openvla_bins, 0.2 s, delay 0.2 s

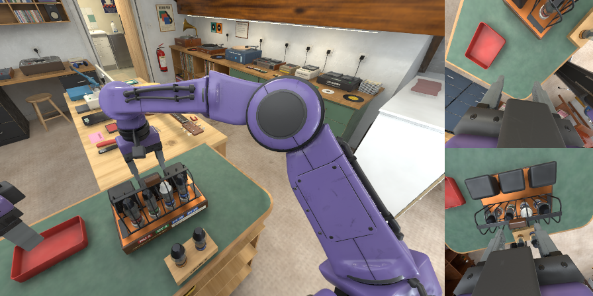R -212 62 523, 0 78 63, 81 -37 45, 63. L -413 178 371, 0 78 63, 91 27 -32, 61. Base. Camera 647, 0 -77 -63

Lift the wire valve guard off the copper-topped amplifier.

127 137 136 128 128 128 171 128 128 128 128 128 128 165 128 128 128
